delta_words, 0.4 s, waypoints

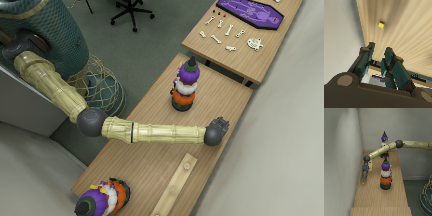R 317 836 257, 50 73 46, -75 9 66, 26. Base. Camera 947, -1 92 38, 100 1 0

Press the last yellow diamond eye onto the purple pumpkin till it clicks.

R right 22 down 37 near 2 tipaway 4 cw 3 tipleft 3 B500500500
